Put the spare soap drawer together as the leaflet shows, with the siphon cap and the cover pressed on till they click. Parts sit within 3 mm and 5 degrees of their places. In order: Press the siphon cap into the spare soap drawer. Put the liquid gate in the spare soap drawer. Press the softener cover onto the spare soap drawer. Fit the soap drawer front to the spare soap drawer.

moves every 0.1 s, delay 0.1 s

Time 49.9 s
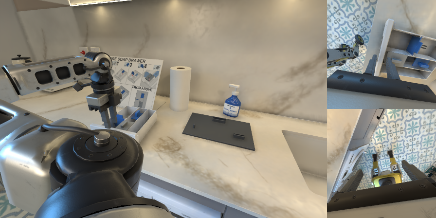C527 R557540249500600500538500407110e586498185 L453572365500600502533498594058e412524305 E568527

L506469481499500500540e499495493
L507470479500500499540e498499492
L506475482500500500514e498503496
L505481486e499502499
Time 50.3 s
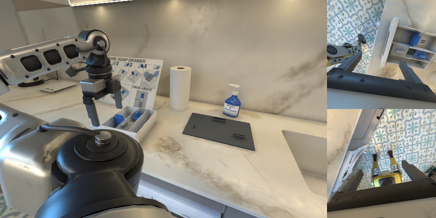C527 R557540249500600500538500407110e586498185 L456559357500600502533498594110e411524303 E568527

L503490493e500501501
hold
L500500500
hold
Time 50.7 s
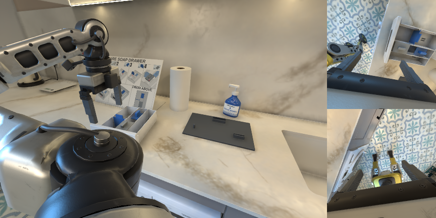C527 R557540249500600500538500407110e586498185 L457556355500600502533498594110e411524303 E568527

hold
hold
hold
hold
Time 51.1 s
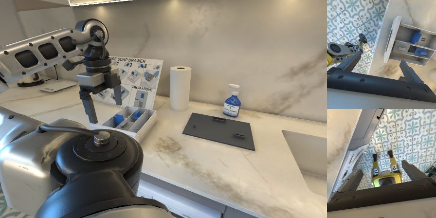C527 R557540249500600500538500407110e586498185 L457556355500600502533498594110e411524303 E568527

hold
hold
hold
hold
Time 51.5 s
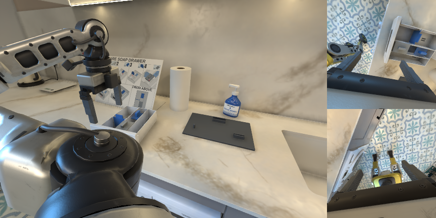C527 R557540249500600500538500407110e586498185 L457556355500600502533498594110e411524303 E568527

done
